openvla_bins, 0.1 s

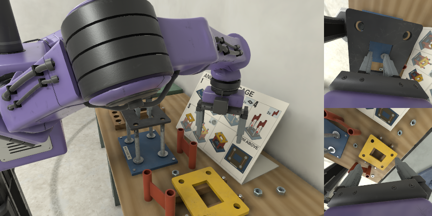R 153 68 569, 1 90 43, 92 16 -35, 94. L -70 21 807, 1 90 43, 93 -17 34, 33. Base. Camera 538, -1 -90 -43

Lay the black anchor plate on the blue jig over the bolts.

128 128 128 128 128 128 255 128 130 129 128 128 128 137 128 128 128
